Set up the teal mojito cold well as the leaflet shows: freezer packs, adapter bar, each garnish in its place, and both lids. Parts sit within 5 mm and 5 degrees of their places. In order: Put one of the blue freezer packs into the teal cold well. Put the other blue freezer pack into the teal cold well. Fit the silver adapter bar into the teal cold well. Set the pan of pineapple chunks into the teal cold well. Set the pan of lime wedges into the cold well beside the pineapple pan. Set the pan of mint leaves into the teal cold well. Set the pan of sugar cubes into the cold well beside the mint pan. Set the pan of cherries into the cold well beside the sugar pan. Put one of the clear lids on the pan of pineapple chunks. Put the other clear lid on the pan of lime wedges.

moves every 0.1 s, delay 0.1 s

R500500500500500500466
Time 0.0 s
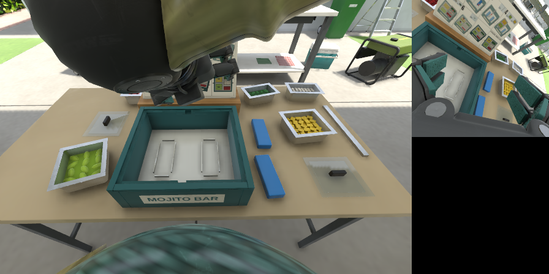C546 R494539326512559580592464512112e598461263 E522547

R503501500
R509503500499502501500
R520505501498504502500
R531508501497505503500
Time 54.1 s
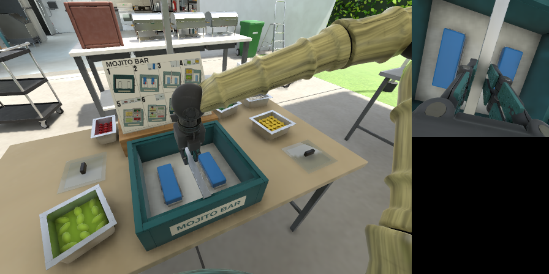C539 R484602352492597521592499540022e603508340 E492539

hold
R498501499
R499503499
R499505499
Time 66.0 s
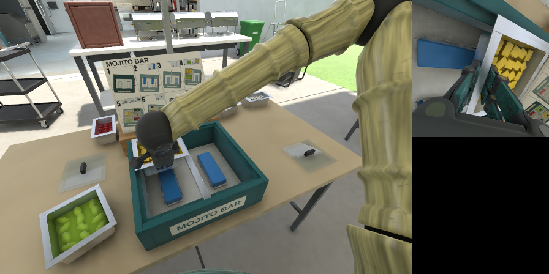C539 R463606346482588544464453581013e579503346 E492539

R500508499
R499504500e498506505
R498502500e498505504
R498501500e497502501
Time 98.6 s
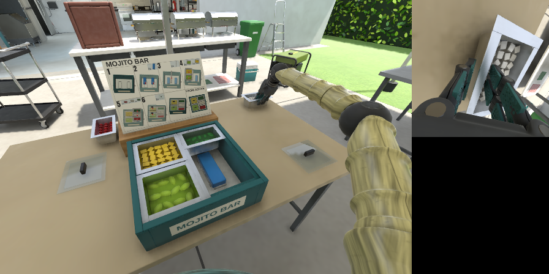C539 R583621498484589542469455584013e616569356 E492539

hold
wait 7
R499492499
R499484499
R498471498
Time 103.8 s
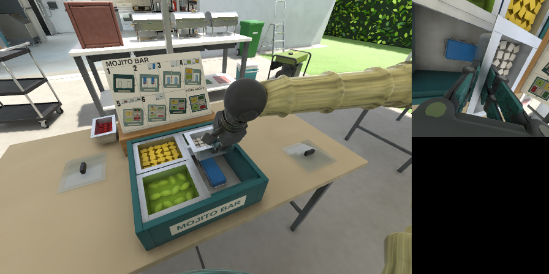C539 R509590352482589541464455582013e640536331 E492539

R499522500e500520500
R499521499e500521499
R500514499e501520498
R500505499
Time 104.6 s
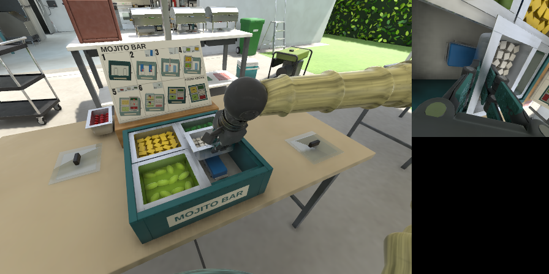C539 R509589352482589541464455582013e639535330 E492539

R500504497502499501500
R501508495503499502500
R501510496
R500510499
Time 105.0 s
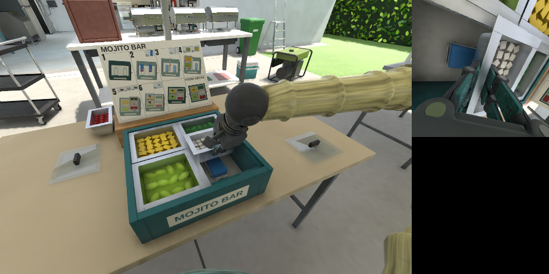C539 R509592351480588543464453581013e641537330 E492539

R500508500
R501505501
R501502501
R500501501
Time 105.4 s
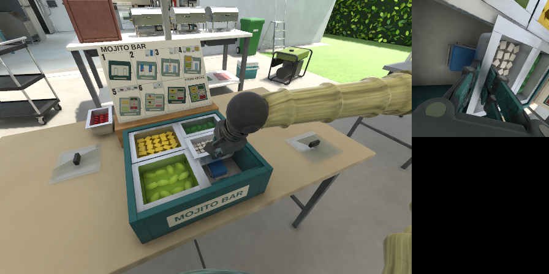C539 R509595351480588543464453581013e641538331 E492539

R500501501
hold
hold
hold
R500502500500499501517
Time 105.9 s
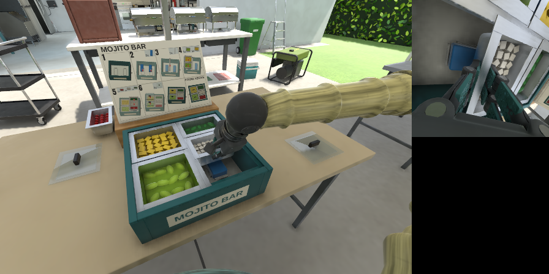C539 R509596352481588543464453581013e641538331 E492539

hold
hold
R499499500
R499496498
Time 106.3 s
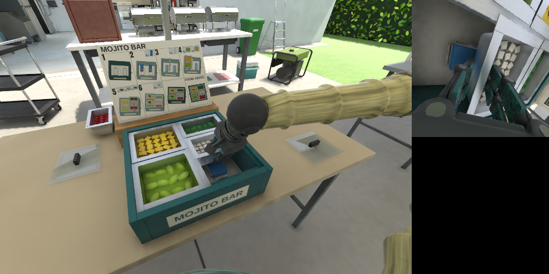C539 R509596352480588543464453580030e641539330 E492539

R501491496
R503482493
R504472491
R495467497500500500503e495486497
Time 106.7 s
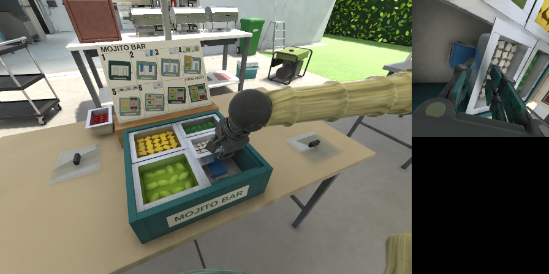C539 R511589349480588543464452580030e643535327 E492539

R480467508
R464476515
R454489515500500499500
R449498510e446482532
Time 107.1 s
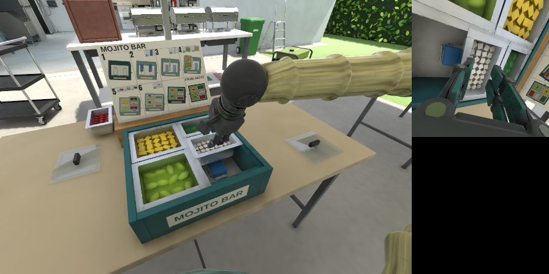C539 R500578353480588543464453580033e629525335 E492539

R447501505e444484530
R445501502e443485527
R444500502e443486524
R445500505e444489521
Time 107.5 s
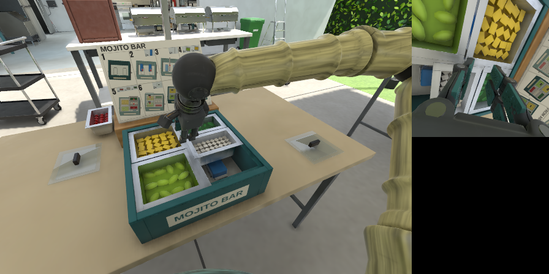C539 R476578355481588542463453581033e604518347 E492539

R446500507e445492518
R446500508e445494515
R446500509e446496513
R446500510e448498511
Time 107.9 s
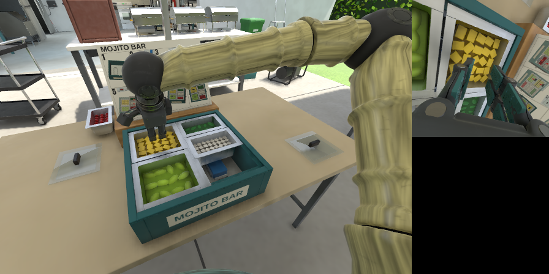C539 R453578357481589542463453581033e580515353 E492539

R447501511e448501509
R448502513
R449502516
R450504520
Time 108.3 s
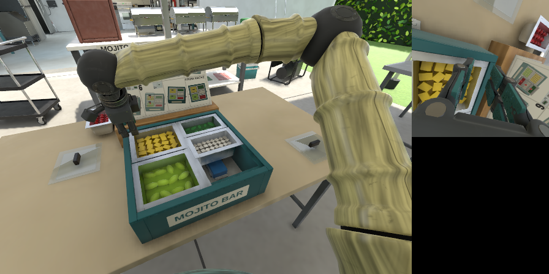C539 R429578362481589542463454581033e557516356 E492539

R451506523
R453506525501499500500
R454507528
R457508531
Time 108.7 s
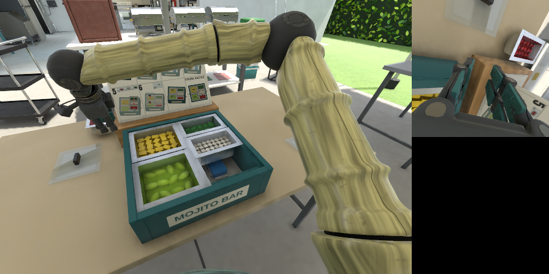C539 R408581372481589542462454580033e537520357 E492539

R459510534e462520502
R462511537
R464512539
R468514537
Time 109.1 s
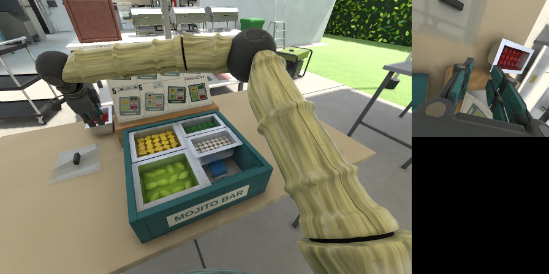C539 R390585387481589542462454581033e519528357 E492539

R475519531
R484520522
R494517511
R499511503
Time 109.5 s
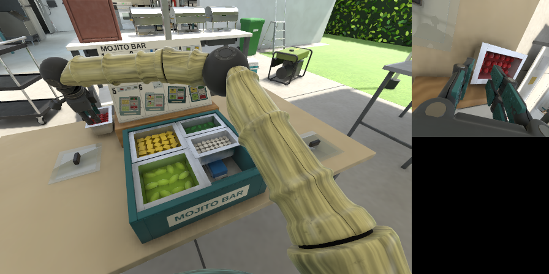C539 R380593398481589542462454581033e510536357 E492539

R501505501
hold
hold
hold
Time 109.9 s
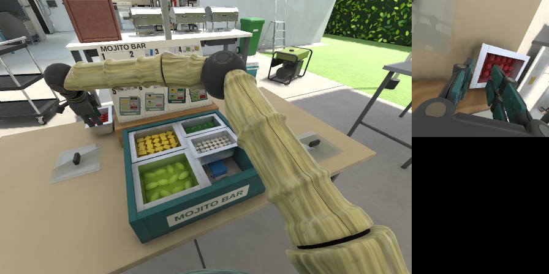C539 R380595398480588542463453580033e511536357 E492539

hold
hold
R501500500
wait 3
R499505501
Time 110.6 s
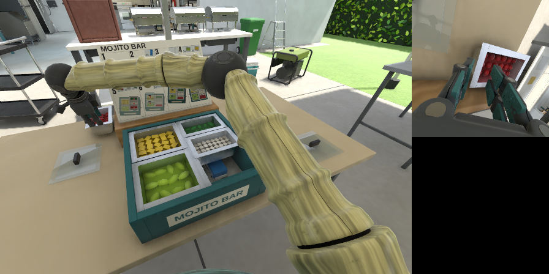C539 R380595399480588542463453580033e511536357 E492539

R499510503
R498517506
R497522508
R496523509
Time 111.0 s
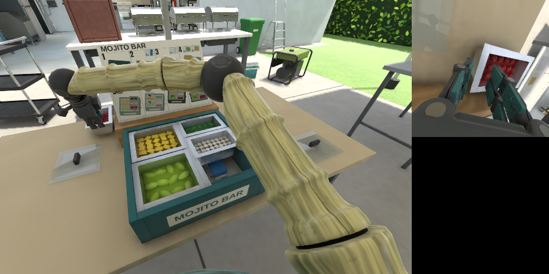C539 R379602401480588542463453580033e509540358 E492539

R496519509
R497512506
R498508503
hold
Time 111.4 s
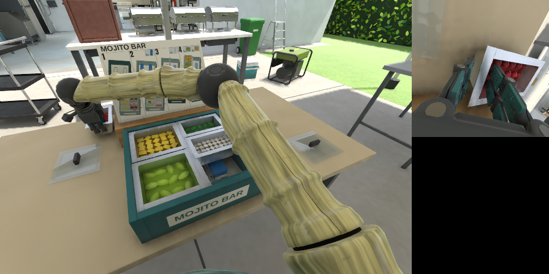C539 R378608404480588542463453580033e507544358 E492539

R500501500
R500499500500500500467
hold
hold
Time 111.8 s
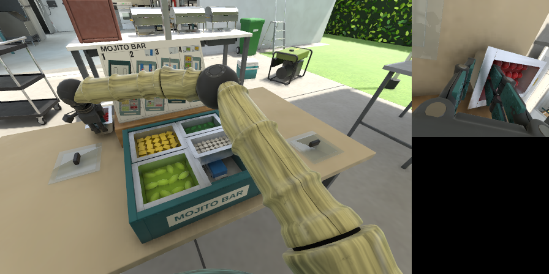C539 R378608404480588542463453580014e507544358 E492539

hold
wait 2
R500494500
R501486499
R502473495
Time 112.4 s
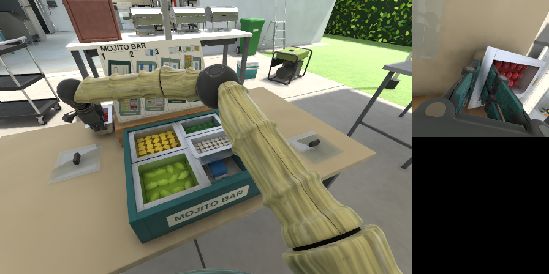C539 R378607404481589542463454581014e507543358 E492539

R504463487501502501500
R508465473501504501500
R511472461502505501500
R514477454501506500500
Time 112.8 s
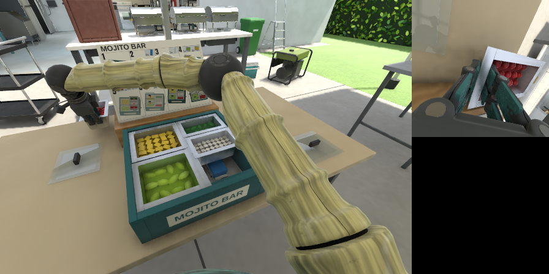C539 R381594395482589542466454582014e511533356 E492539

R515480451500506500500e512477495
R515482451500506500500
R515483451501507500500
R515482450501507500500
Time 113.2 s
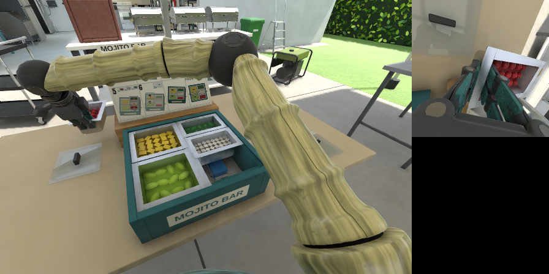C539 R387586375486589544474454585014e516522353 E492539

R515482450500507500500
R517482452500507500500
R520483453501508500500
R524483454501510500500
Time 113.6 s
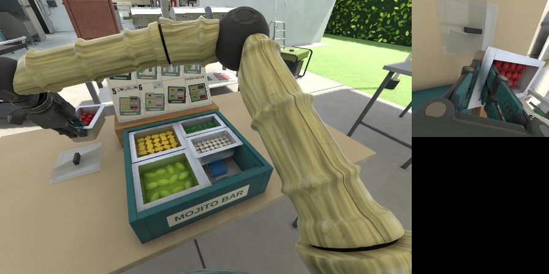C539 R395579353491589545484454587014e518512348 E492539

R529484457501512500500
R536486462500514500500
R541488467500515500500e518481493
R545490473500517500500
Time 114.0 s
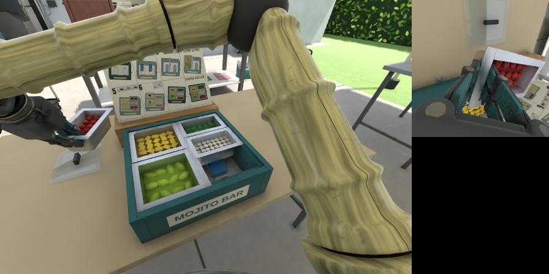C539 R409573336500589546501454589014e525502344 E492539

R547491480501518500500
R549494486501518500500
R551496492501519499500
R551497497500519499500
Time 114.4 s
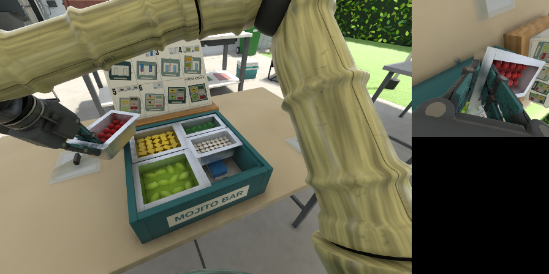C539 R430571328511589545525454585014e537495342 E492539

R551498499500519499500e535493498
R551499500501518499500e536495498
R551499501501518499500
R551498500501519499500
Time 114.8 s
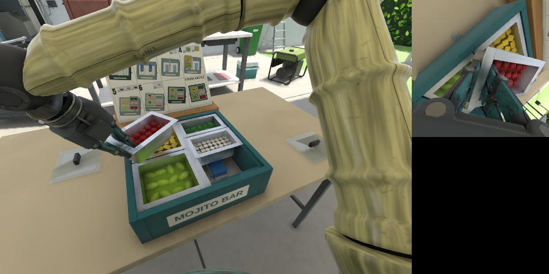C539 R452571328524589539547454575014e553493341 E492539

R551498499501519499500
R551499500501519499500e540497494
R551499501500519499500
R550499501500518499500
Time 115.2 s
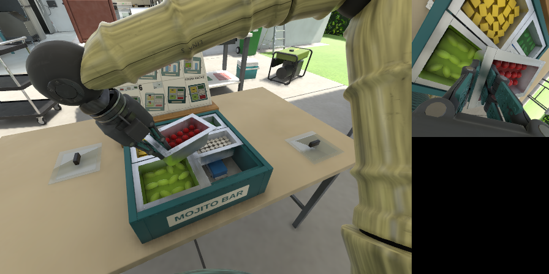C539 R474571328533589531567455559014e572491338 E492539

R550499500501518498500e540489480
R545502499501517498500e534484474
R536506499500514499500e527490481
R521509500500508499500
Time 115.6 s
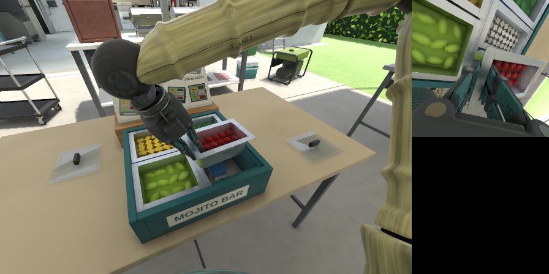C539 R495572329540589521580455539014e588488330 E492539

R508510501
R501507500
hold
hold
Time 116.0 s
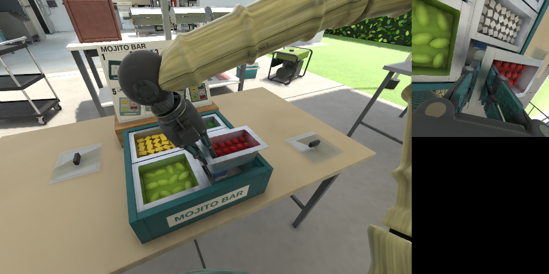C539 R499576329541589519582455536014e590489330 E492539

hold
R499498500501500498500
hold
R499502499
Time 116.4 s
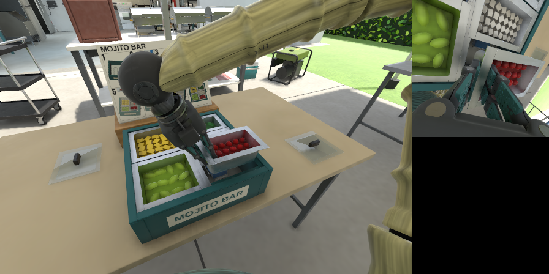C539 R499576329542589519581454536014e589488330 E492539

R499508499501500498500
R499515500
R498521500500501499500
R499520500499501501500
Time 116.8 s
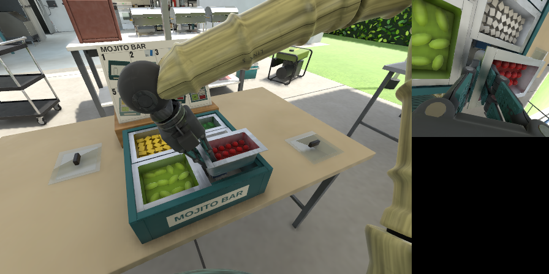C539 R498582329543588519581453535014e586490333 E492539

R500513500498500503500
R500506499498500505500e514513506
R500503499498500505500e516512505
R500503501498500504500
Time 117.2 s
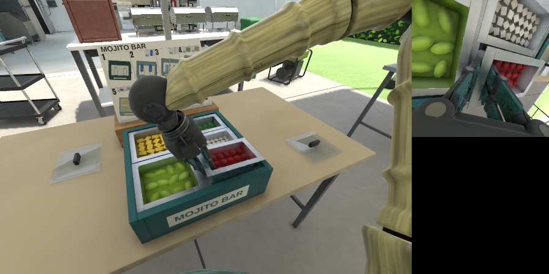C539 R498586329536592516584460537014e591495336 E492539

R499502500499500504500
R499500499499500503500
R500499500499500502500
R500499500499500501500
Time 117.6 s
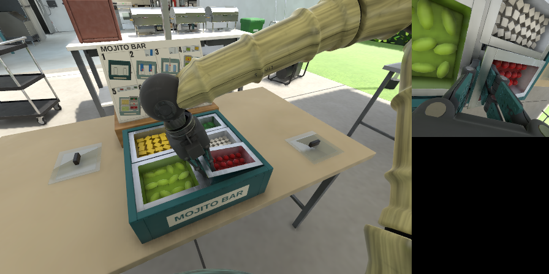C539 R498587329530594514586467538014e595497336 E492539

R500499500499500501500
R501499500
R502499500500500500500
R502498499
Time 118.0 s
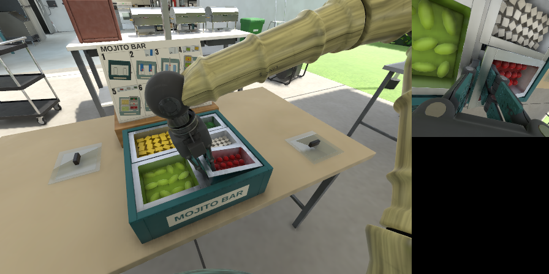C539 R499588329528595512587469538014e597498336 E492539

R501498499500500500500
R501499500
hold
hold
